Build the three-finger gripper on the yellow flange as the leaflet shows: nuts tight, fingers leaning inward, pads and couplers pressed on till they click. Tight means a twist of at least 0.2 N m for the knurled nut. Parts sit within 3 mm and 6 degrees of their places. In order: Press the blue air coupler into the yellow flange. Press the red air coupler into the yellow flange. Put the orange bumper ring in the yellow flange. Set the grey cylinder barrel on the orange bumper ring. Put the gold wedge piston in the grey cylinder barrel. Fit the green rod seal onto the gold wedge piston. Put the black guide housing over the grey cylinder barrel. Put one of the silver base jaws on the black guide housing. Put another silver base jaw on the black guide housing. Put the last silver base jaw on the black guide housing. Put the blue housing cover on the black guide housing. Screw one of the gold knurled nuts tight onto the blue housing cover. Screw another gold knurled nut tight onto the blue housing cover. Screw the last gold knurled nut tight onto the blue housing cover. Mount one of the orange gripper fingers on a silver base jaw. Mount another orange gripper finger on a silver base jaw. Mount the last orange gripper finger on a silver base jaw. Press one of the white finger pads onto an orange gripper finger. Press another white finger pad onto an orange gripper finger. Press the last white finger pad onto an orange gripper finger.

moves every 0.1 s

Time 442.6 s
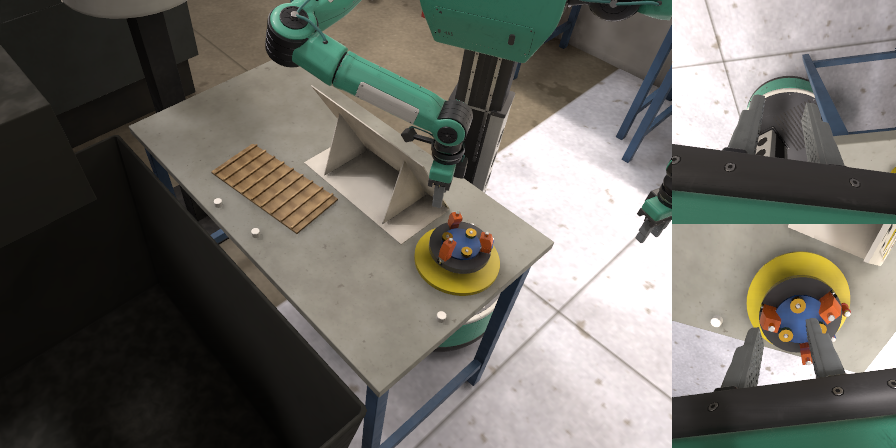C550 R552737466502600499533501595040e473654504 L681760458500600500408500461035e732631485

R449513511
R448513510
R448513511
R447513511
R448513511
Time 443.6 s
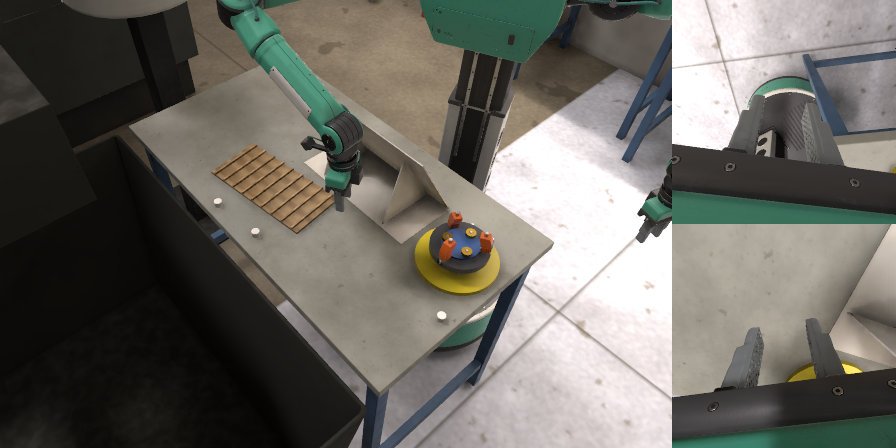C550 R497752476501600499532501595040e443654539 L681760458500600501408500461035e732631485

R448513510
R448513511
R448513511e491499522
R448513510
R448513509
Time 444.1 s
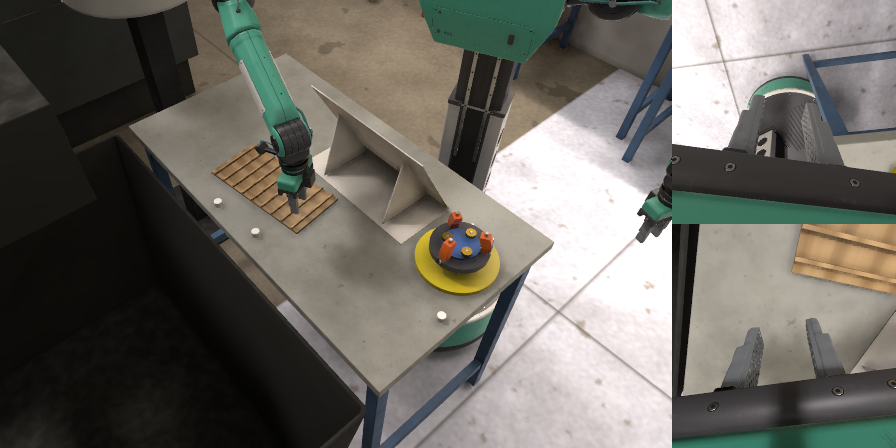C550 R469759482501600499532500595040e437654553 L681760458500600501408500461035e732631485

R449515510
R450518510
R452524510
R457528508499500501500
R467533507e504515496
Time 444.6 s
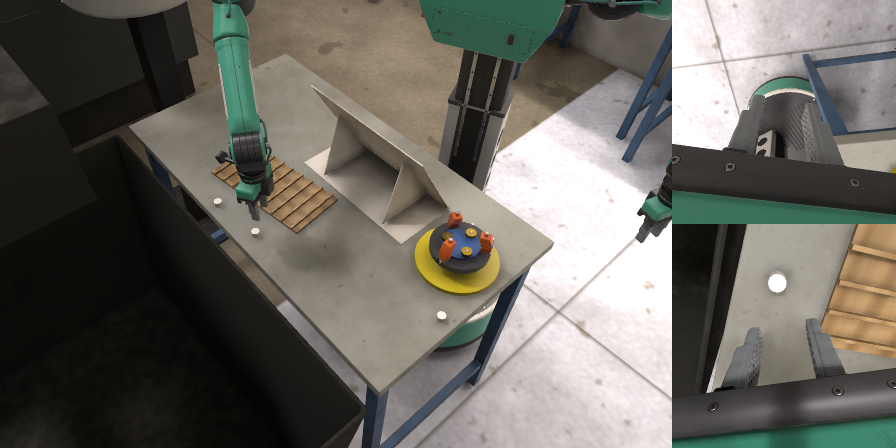C550 R444772486501600499532501595040e436659560 L681760458500600500408500461035e732631485

R477535505
R488530503
R496522501
R500511500
R501503501
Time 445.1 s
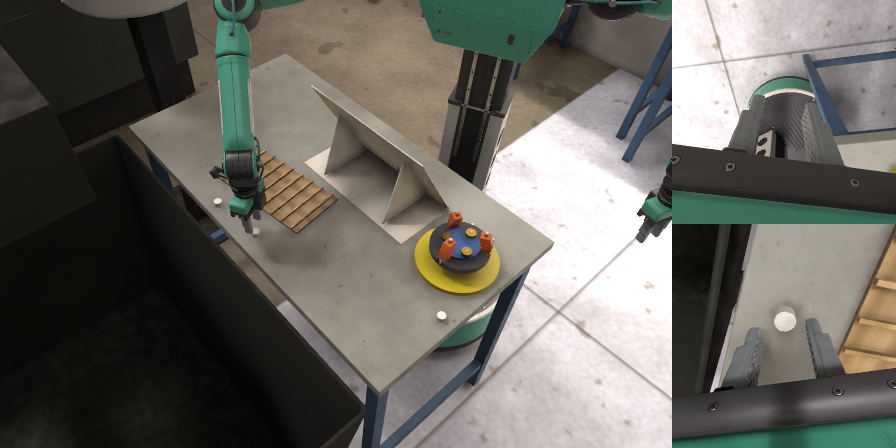C550 R439784487501600499532501595040e438666557 L681760458500600500408500461035e732631485

hold
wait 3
R500500500
hold
hold
hold
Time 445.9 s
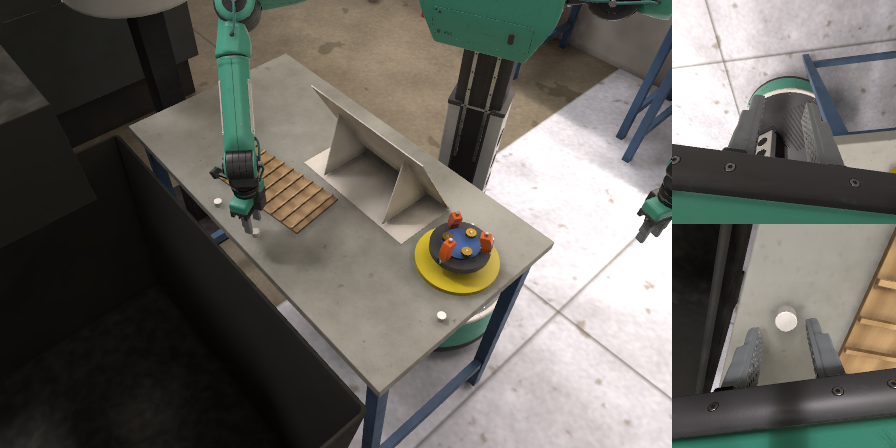C550 R439784487500600499532501595040e438667557 L681760458500600501408500461035e732631485

R501510501
R502520502
R502522502
R501518501
R500510501
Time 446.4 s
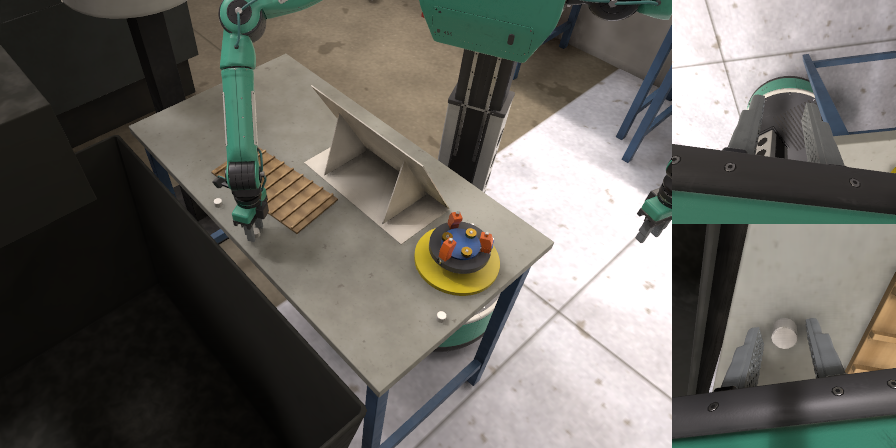C550 R440793487501600499532501595040e441672554 L681760458500600501408500461035e732631485

R500503501
hold
R501499502500500500460
R500499501
hold
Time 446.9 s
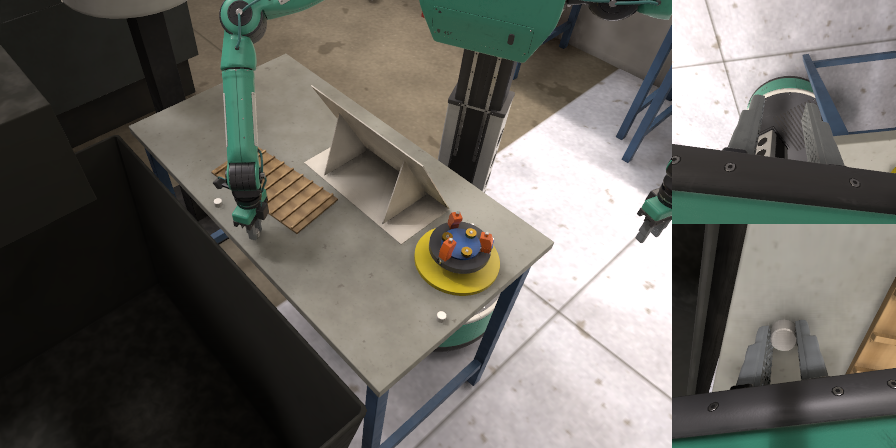C550 R439793487500600499532501595022e441673554 L681760458500600500408500461035e732631485

hold
hold
hold
R502487501
R506474500
R517467496
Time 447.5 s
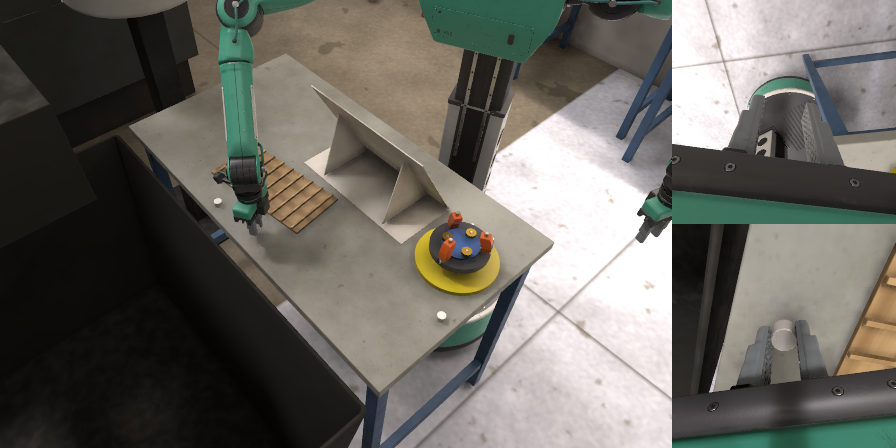C550 R441787486500600499532501595022e440669555 L681760458500600501408500461035e732631485

R531468493
R541472489e500485487
R546477488501500500500
R549481487
R550483487
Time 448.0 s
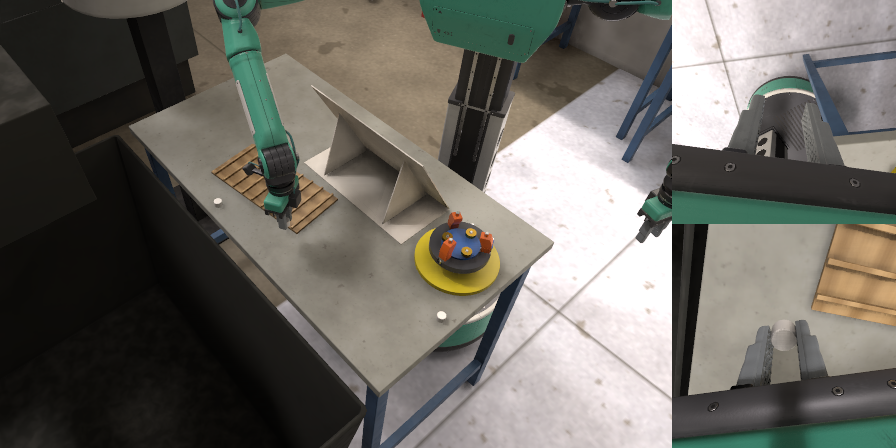C550 R465774480500600499532501595022e439662550 L681760458500600501408500461035e732631485

R550484487
R550484487
R550484486e513498472
R550485486e515497470
R550485487e517498469
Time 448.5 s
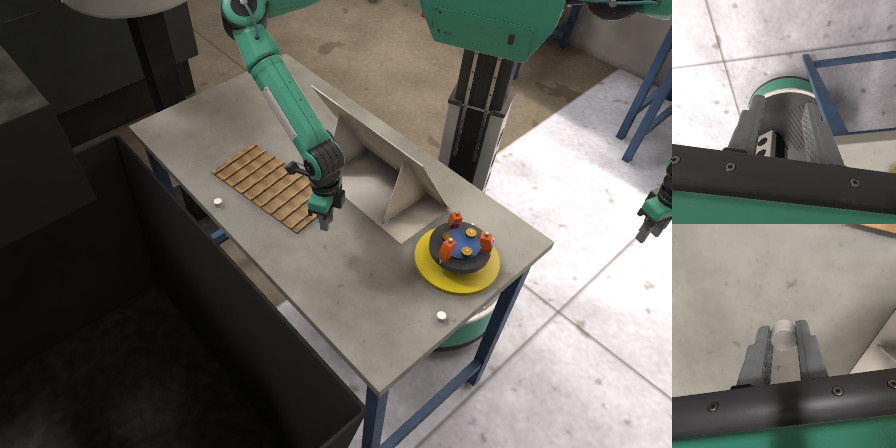C550 R492766471500600499532501595022e445660537 L681760458500600501408500461035e732631485

R550485487
R550484487
R549484487
R549485488
R550485488
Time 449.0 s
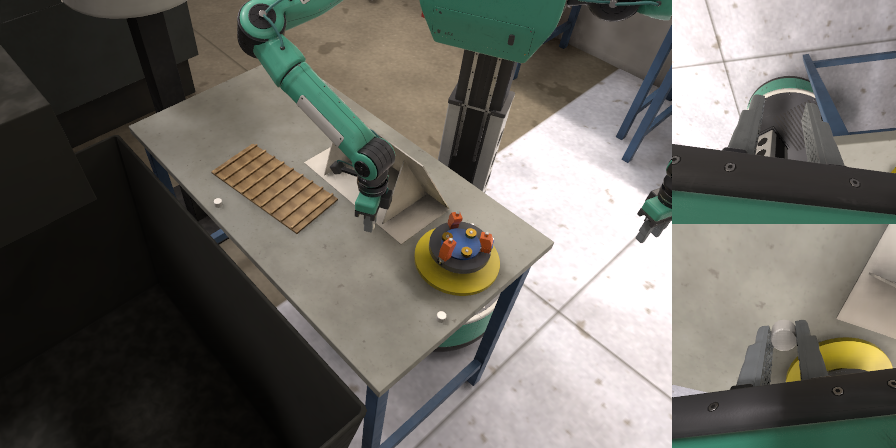C550 R518758464500600499532501595022e456660522 L681760458500600501408500461035e732631485

R551484490
R551484493500500500500e530497470
R551485498
R551485503
R550486511
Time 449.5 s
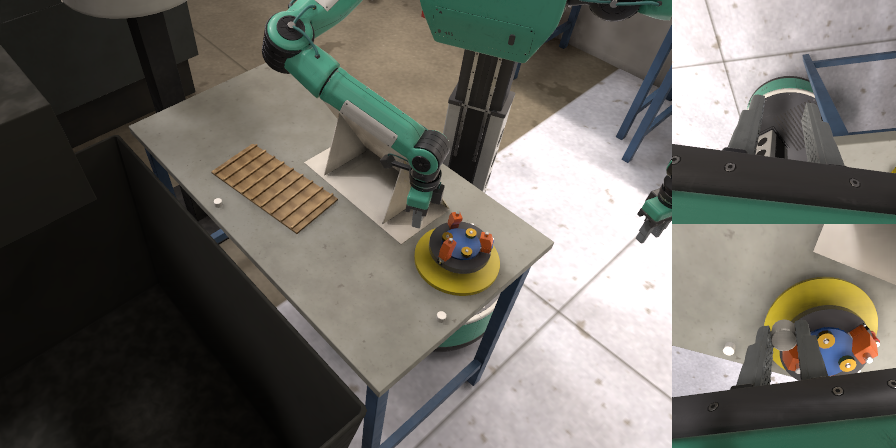C550 R546750461500600499533501595022e471660507 L681761458500600501408500461035e732631485

R548487518
R545490526
R541495531500499500500
R534504530
R527513524
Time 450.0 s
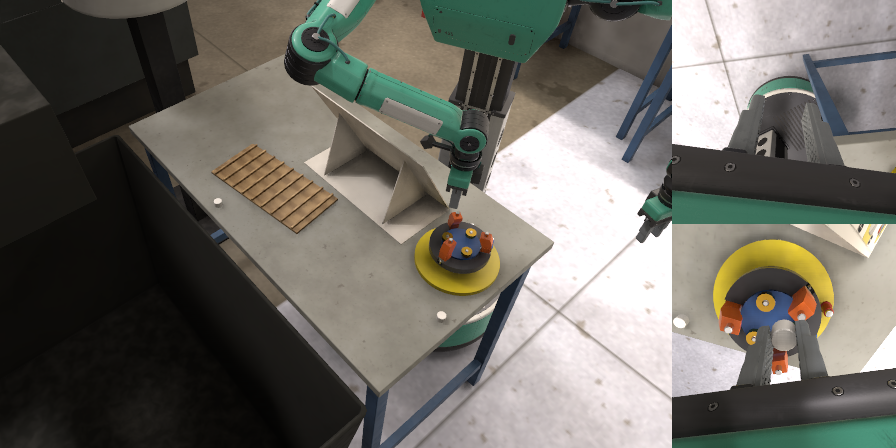C550 R568749475500600499532501595022e483662500 L682760458500600501408500461035e732631485

R516519514
R506518506
R500511502
hold
R499500502
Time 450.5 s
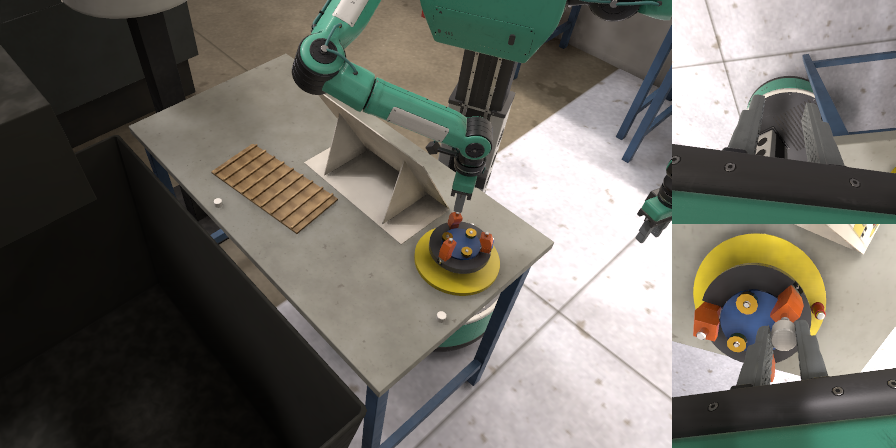C550 R571755477501600499532501595022e487667499 L681760458500600501408500461035e732631485

hold
hold
hold
R500505501
R501511500499500500500
R501512501
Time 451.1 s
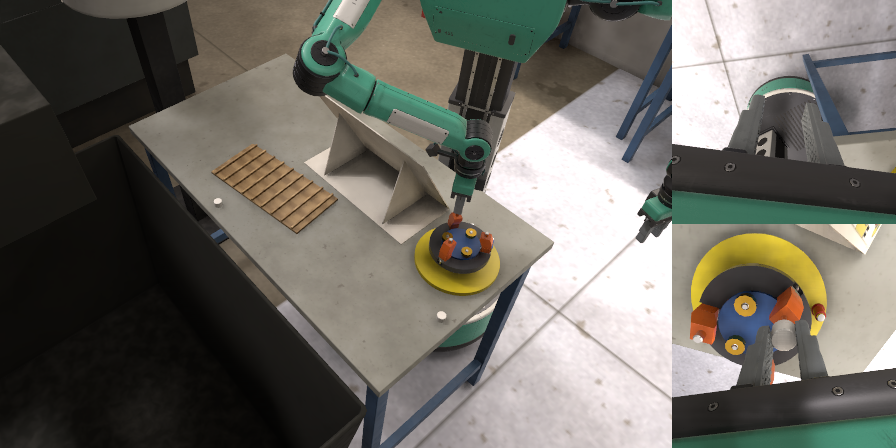C550 R572758477501600499532501595022e487669499 L681760458500600501408500461035e732631485

R500508501
R499505501499501499500
R499505501
R500506502e503501499
R500508502
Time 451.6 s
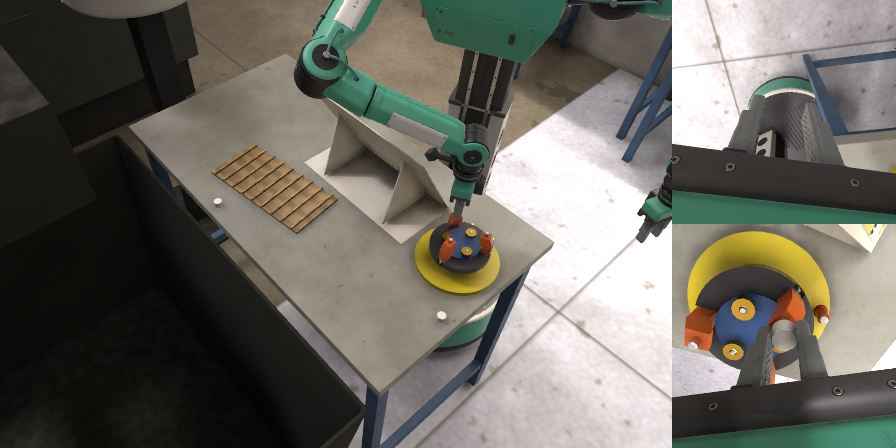C550 R572761477501600498533501594022e488671500 L681760458500600500408500461035e732631485

R500508501
R499504501
R499503501
hold
hold
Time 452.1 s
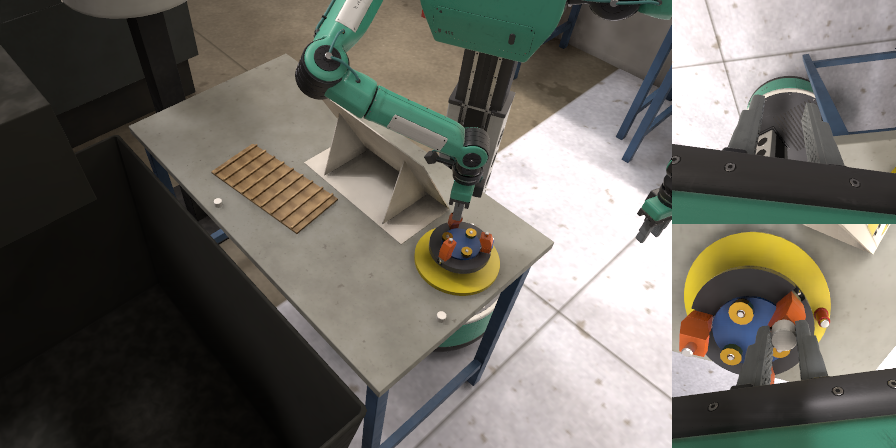C550 R572763477501600498533501595022e488671500 L681760458500600500408500461035e732631485

hold
R500500501
R499497502
hold
R500497501
hold
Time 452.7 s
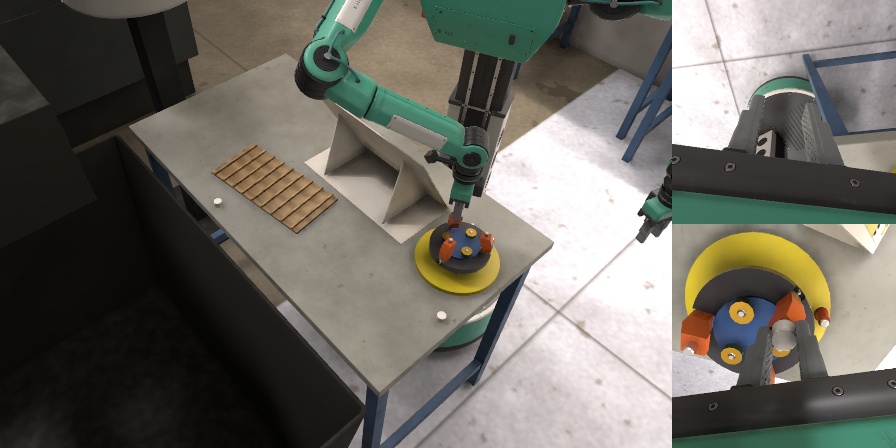C550 R572762477501600498533502595022e488671500 L681760458500600501408500461035e732631485

hold
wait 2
R499500502
R499502502500500500514
R500502501500500500510
R500500501
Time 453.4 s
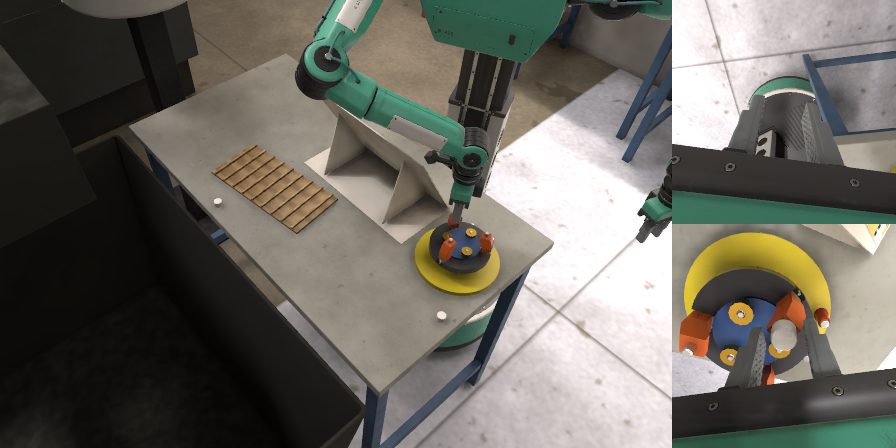C550 R572763477501600498533501595032e488671500 L681760458500600501408500461035e732631485

hold
R499497502
R499485501
R497472500500500500508
R488467493
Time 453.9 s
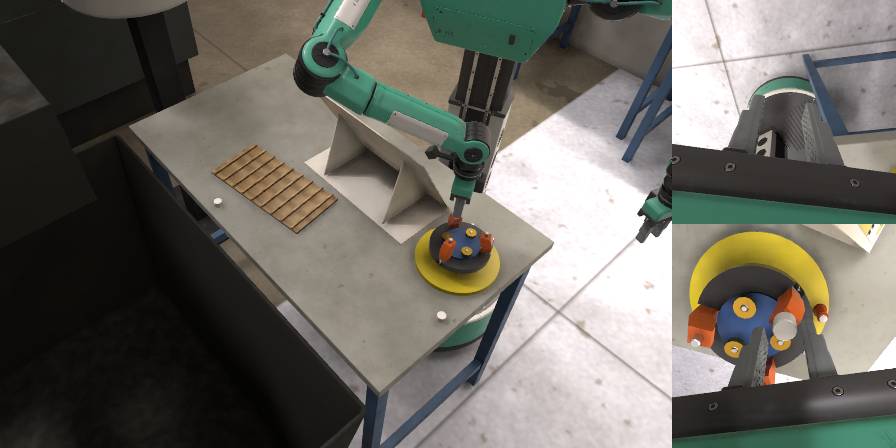C550 R571757476501600498533502595035e487668499 L681760458500600501408500461035e732631485

R478470485
R467479477
R459488473
R453494475
R450498480
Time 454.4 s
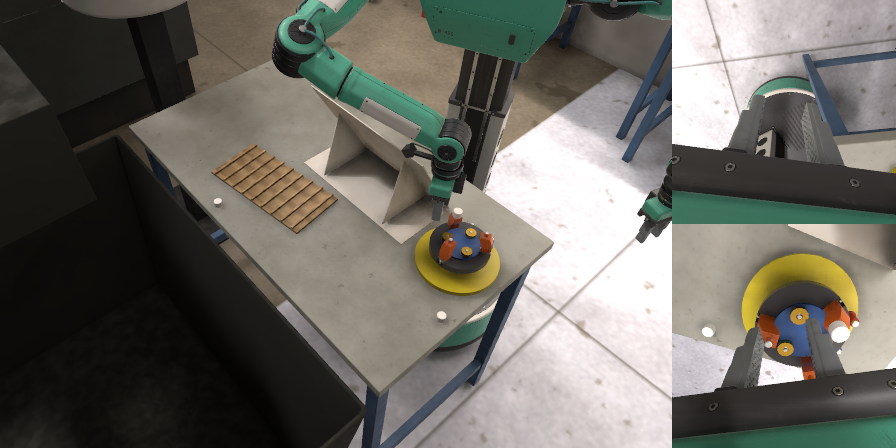C550 R553748464501600498533501595040e475659504 L681760458500600501408500461035e732631485

R448502491
R446504500e471495523
R446506508e470494526
R447507513e470496529
R448508517e471497531
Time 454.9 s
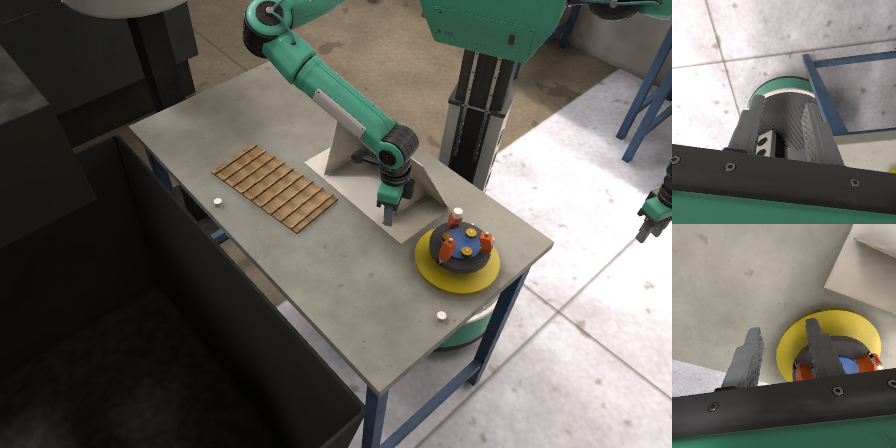C550 R525750464501600498532501595040e458656518 L681760458500600501408500461035e732631485

R450509520
R450509522
R451509523
R451509523
R451510523e480497536
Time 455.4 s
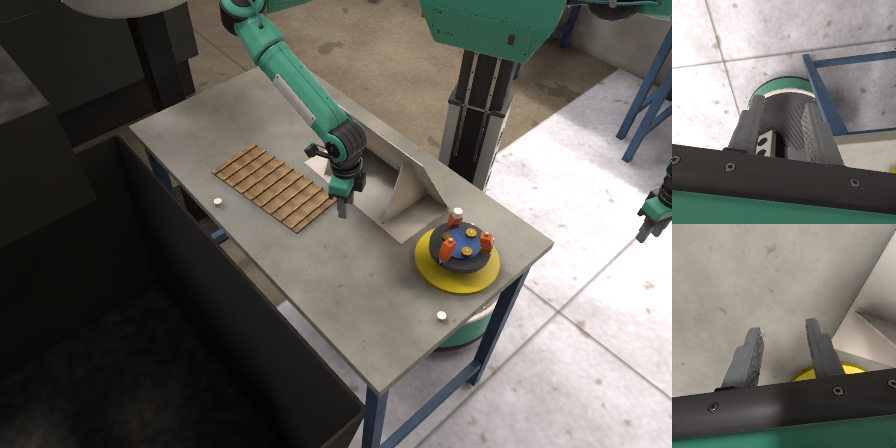C550 R498755475501600498532501595040e444656538 L681760458500600500408500461035e732631485

R450510524e483496534
R450509523e485495533
R450509523
R451509522
R451510523
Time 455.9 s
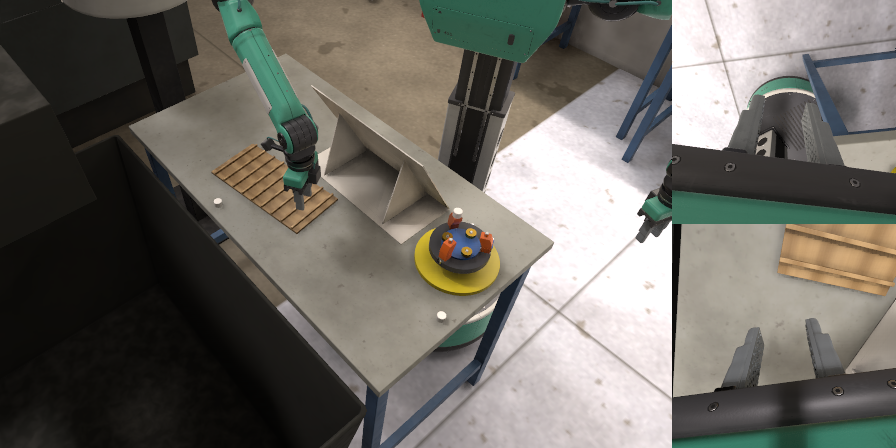C550 R472761487501600498532501595040e436654557 L681760458500600501408500461035e732631485

R451509523
R451509523
R451509523e495498525
R450509523500500500500e496498522
R450509522e497500521
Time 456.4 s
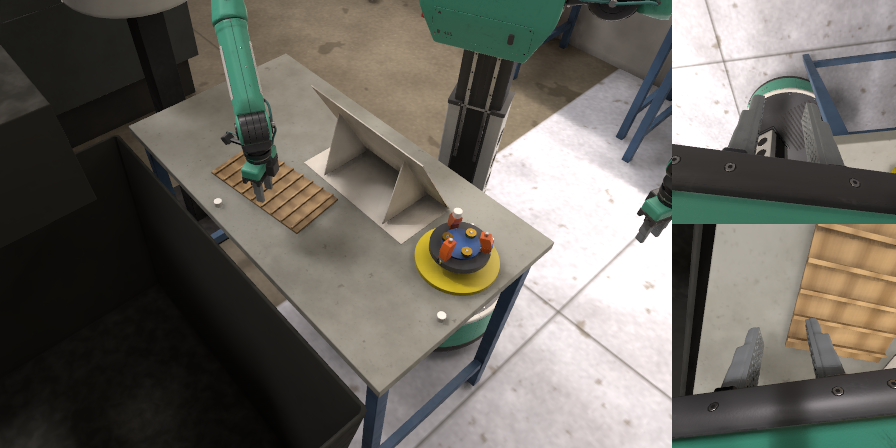C550 R445766499501600499532501595040e432653572 L681760458500600500408500461035e732631485

R451510523e499503518
R451511522e500505514
R452513522e500505509
R454517521
R460520518
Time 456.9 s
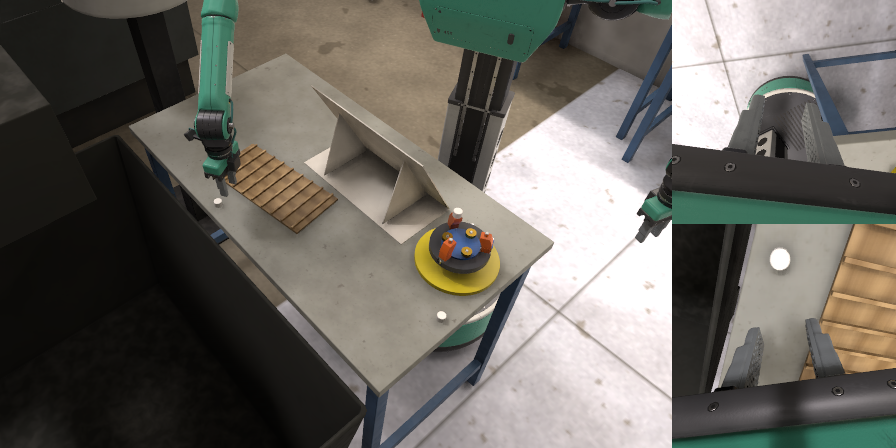C550 R419773511501600499532500595040e432656579 L681760458500600500408500461035e732631485

R468523515
R481523509
R492520504
R499511501
R501503501
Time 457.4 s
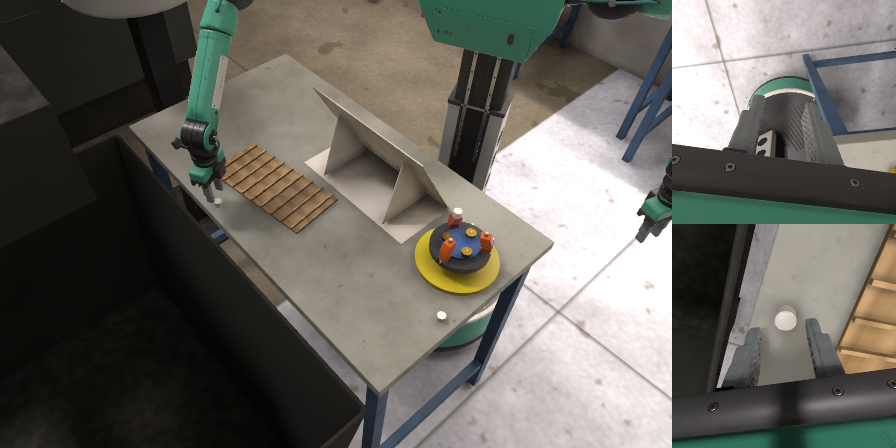C550 R410784515501600500532500595040e434663577 L681760458500600500408500461035e732631485

hold
R501499501
R500501501
R501509501
R502518501499500501500
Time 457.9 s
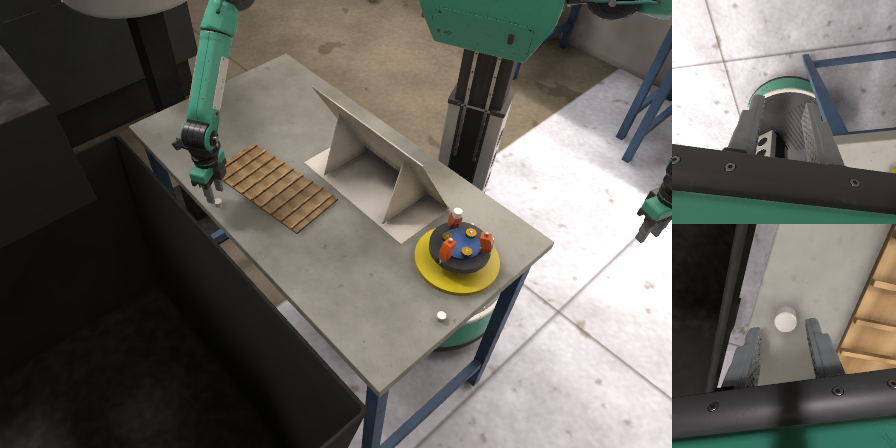C550 R410786515501600499532500595040e434664576 L681760458500600500408500461035e732631485

R501521501
R500518502
R501510501
hold
R500499501
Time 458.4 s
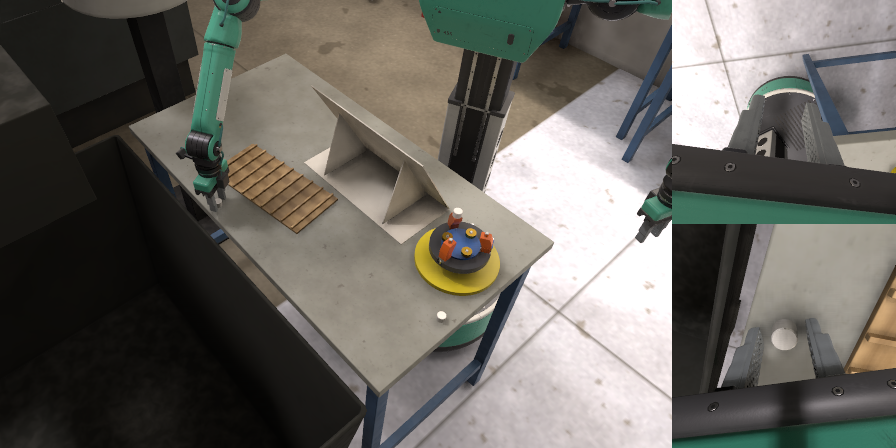C550 R410793515500600499532501595040e435669573 L681760458500600500408500461035e732631485

R500499501500500500460
hold
hold
hold
hold
hold
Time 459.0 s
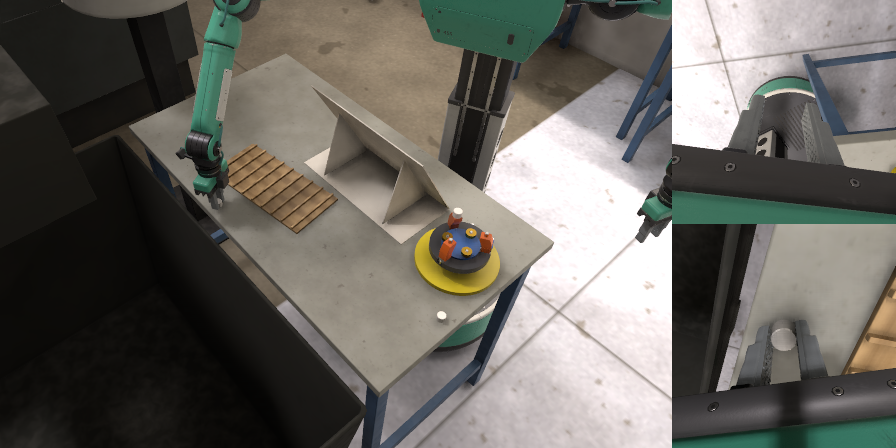C550 R410793515500600499532501595022e436669573 L681760458500600500408500461035e732631485

R501485501
R504471500
R514460497e492472512
R526458492
R536463487
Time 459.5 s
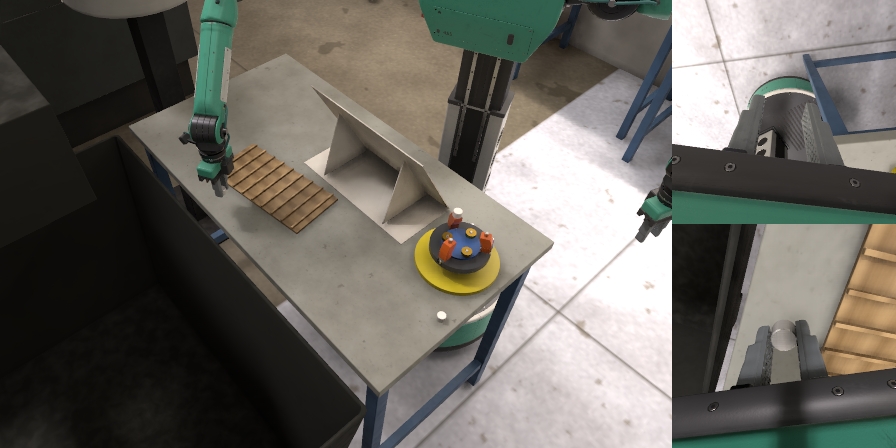C550 R418777512499600498532502595022e433658579 L681760458500600500408500461035e732631485

R544471484
R549478483
R551483482501500499500
R551486481e501494482
R551487481e502495477
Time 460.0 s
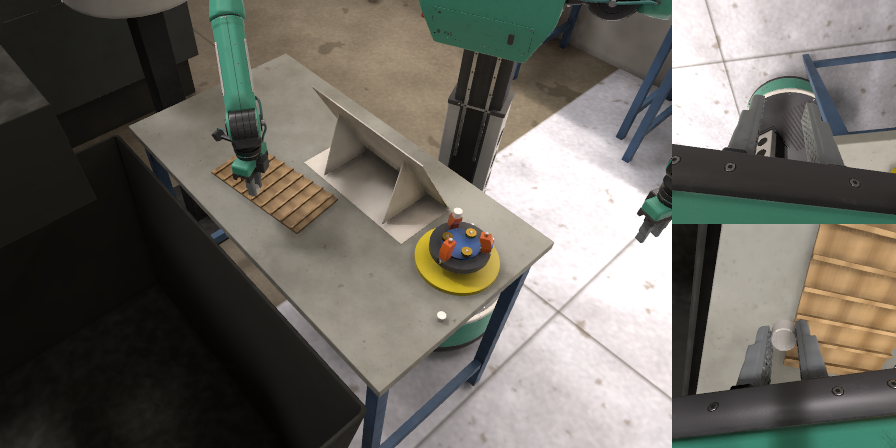C550 R444767502500600499532501595022e432653575 L681760458500600500408500461035e732631485

R552487482
R552487482
R551487482500500500500
R551487482
R551487481e509498464
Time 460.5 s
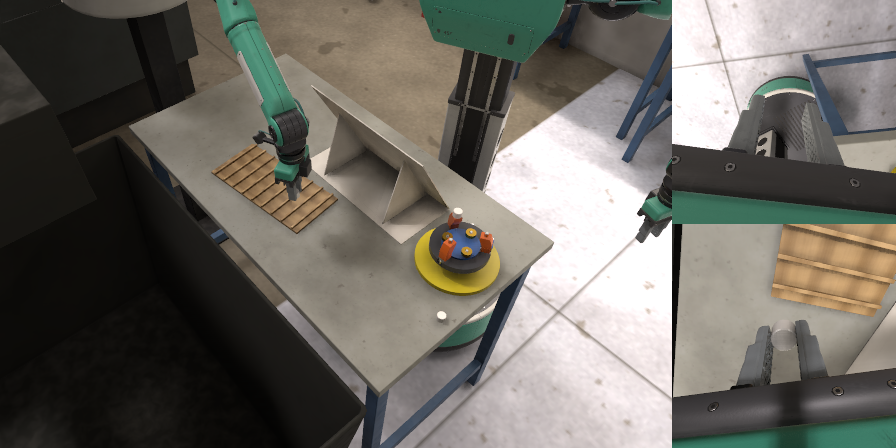C550 R471760491500600499532501595022e434653562 L681760458500600500408500461035e732631485

R551487481e511499462
R551487481
R551487482
R551487483
R551487482
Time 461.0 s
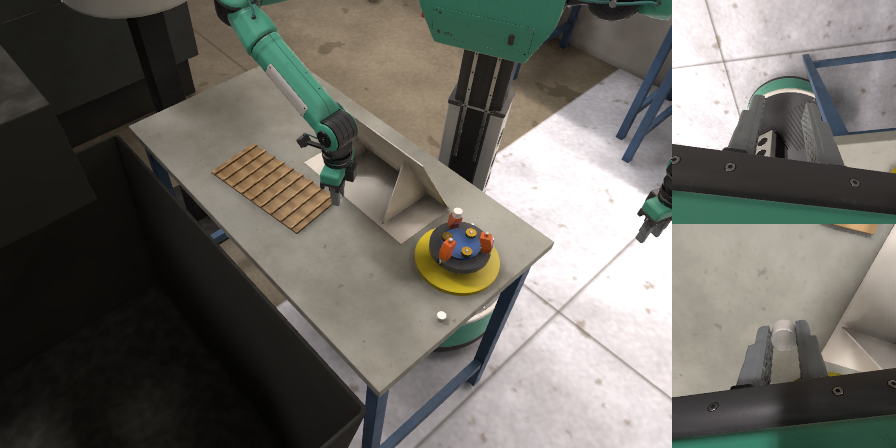C550 R499753481500600499532501595022e441654543 L681760458500600501408500461035e732631485

R550487482e523501459
R550487482e526499458
R550487482
R550487482500500500500
R550487481
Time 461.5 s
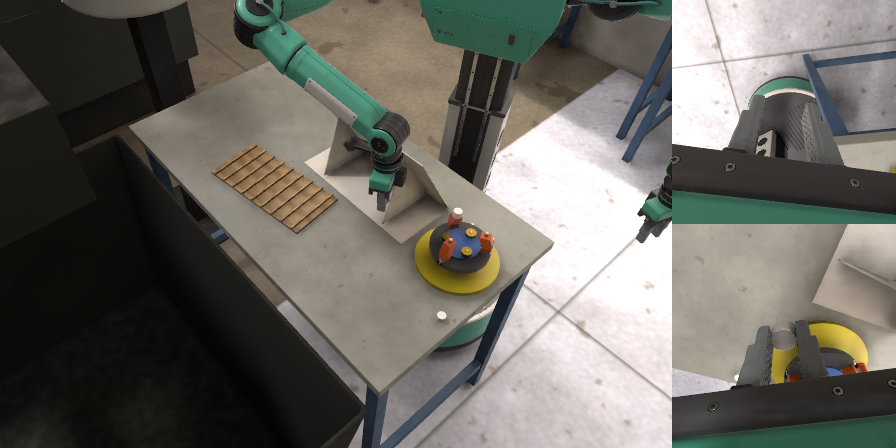C550 R526747470500600499533501595022e455654522 L681761458500600501408500461035e732631485

R551488482
R551488482
R551490482e540500466
R550495481
R548502482
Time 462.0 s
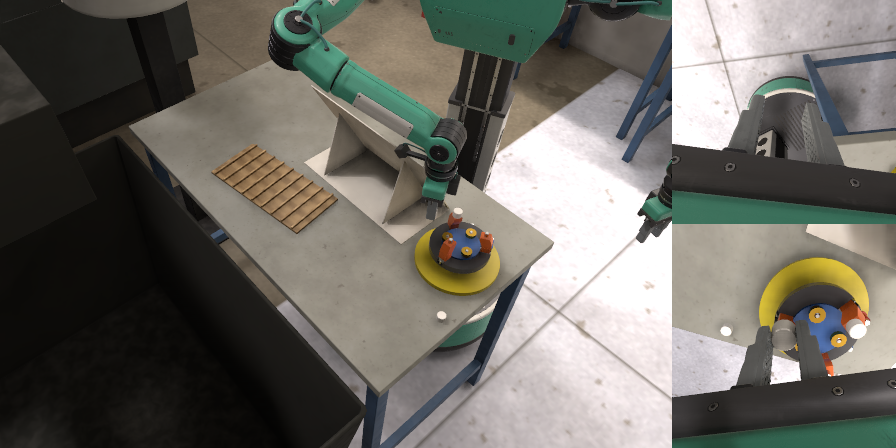C550 R554743459500600499533501595022e475655504 L681760458500600501408500461035e732631485

R540515486
R529524490
R515526496
R504521500
R499512501
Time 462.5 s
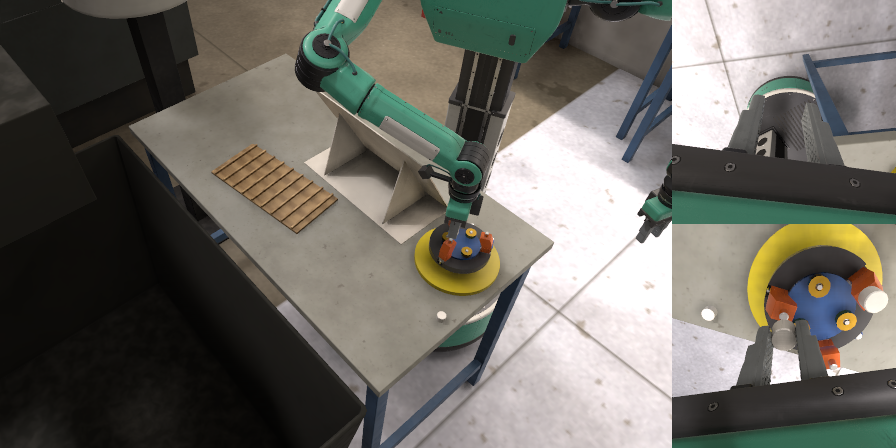C550 R564754455500600499533501595022e488664498 L681760458500600501408500461035e732631485

R499504501
hold
hold
R499506502
R499512502499500500500
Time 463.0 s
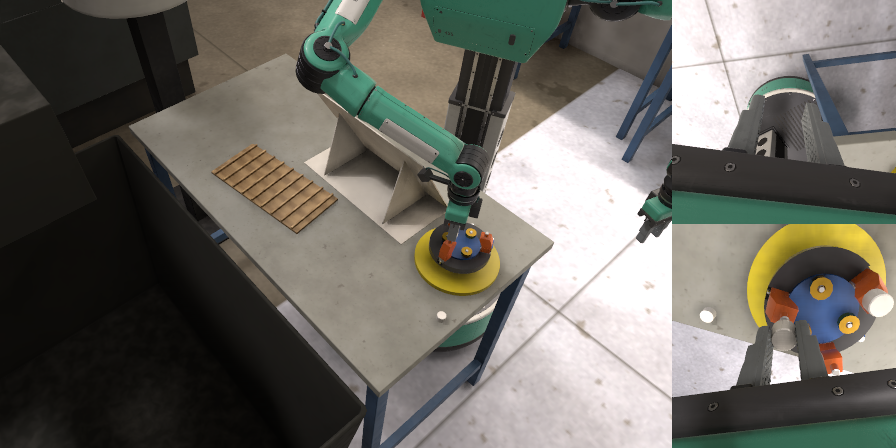C550 R564757455500600499533501595022e489665498 L682760458500600501408500461035e732631485

R499512502
R499507502
R499506502
R499506501
R500506501
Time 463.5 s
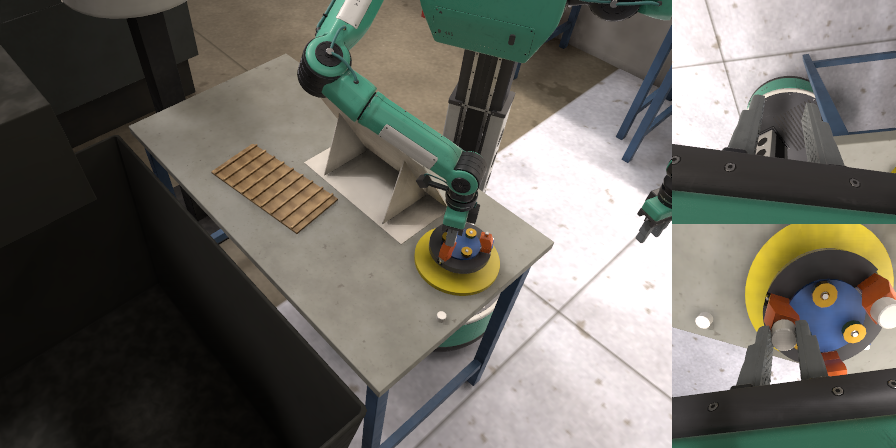C550 R564761455500600498533502595022e490668498 L681760458500600501408500461035e732631485

R500506501
R499505502
R499504502
hold
hold
R500503501
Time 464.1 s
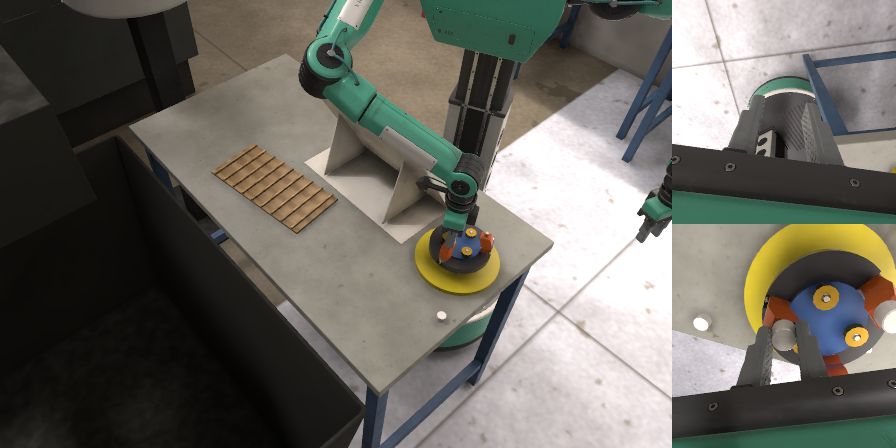C550 R564763455500600498533502595022e490670498 L681760458500600500408500461035e732631485

hold
hold
R499500501
R499497501
R499496501
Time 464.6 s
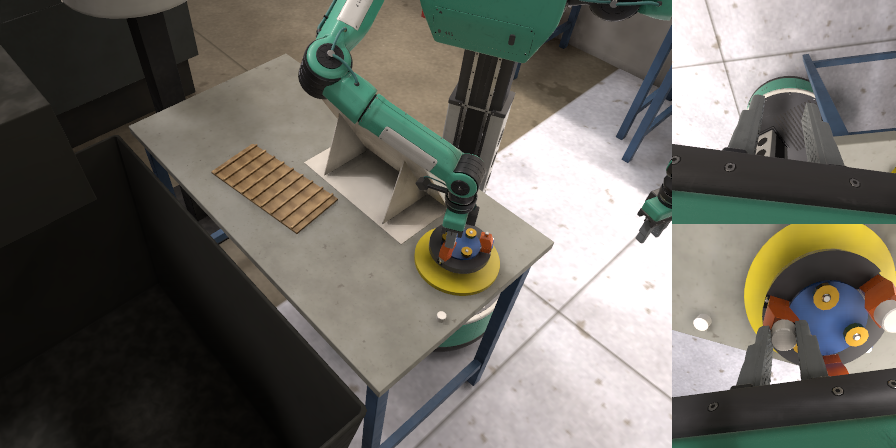C550 R564763455500600498533502595022e490670498 L681761458500600501408500461035e732631485

hold
hold
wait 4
R499499502
hold
hold
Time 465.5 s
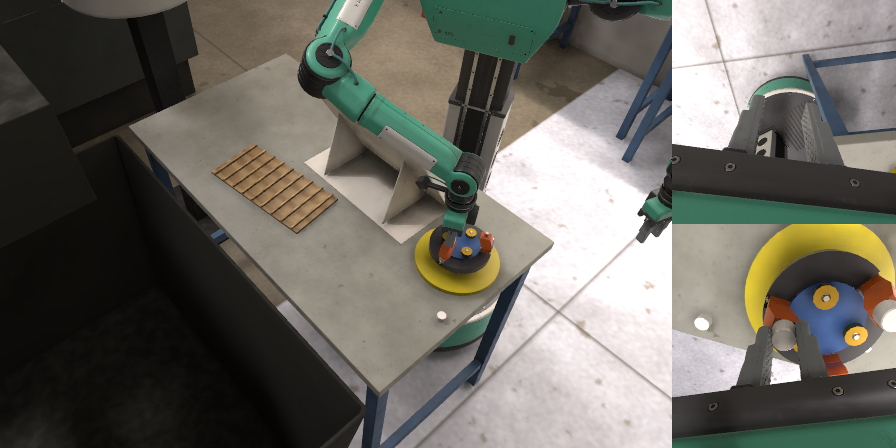C550 R564762455500600498533502595022e490669498 L681760458500600501408500461035e732631485

R500499502
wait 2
R499501501
R499502501499500500515
R500501502499500500510
R500499502
